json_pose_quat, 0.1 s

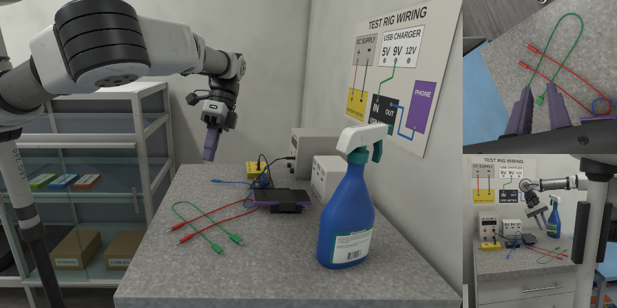R 645 130 156, -21 -39 -90, 11 90 -42, 19. Base. Camera 737 -463 373, -6 94 -34, 100 6 0
{"arm": {"position": [0.645, 0.130, 0.156], "rotation": [0.091, -0.076, -0.971, 0.208], "gripper": 0.019}, "base": [0.000, 0.000, 0.000]}

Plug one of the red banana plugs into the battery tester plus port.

{"arm": {"position": [0.632, 0.114, 0.126], "rotation": [0.177, 0.070, -0.960, 0.204]}}
